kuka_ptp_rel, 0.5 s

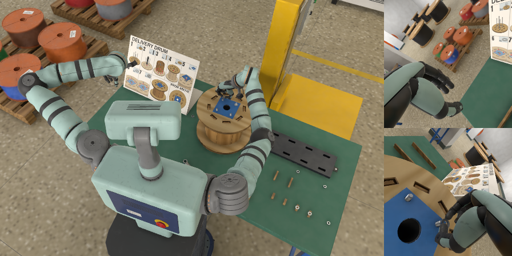R joints 68 25 -33 56 -130 96 102, 587 -69 213, 0 0 -100, 17 98 0, 4, tips 15 26 91, 15 49 92, 5 37 57. L joints 101 93 -86 126 122 -128 161, 398 377 348, 0 0 -100, -41 -91 0, 27, tips 13 -20 104, 18 -59 105, 3 -59 105. Torso joints 346. Base. Camera -332 -259 1289, 54 21 -82, 34 -94 -1

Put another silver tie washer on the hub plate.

R: PTP_REL {A1 -0.63, A2 -0.43, A3 -0.15, A4 0.37, A5 -0.18, A6 -0.72, A7 0.49}
R: GRIP(1.1)
L: PTP_REL {A1 -0.03, A2 0.00, A3 0.00, A4 -0.03, A5 -0.04, A6 0.04, A7 -0.05}
L: GRIP(26.6)
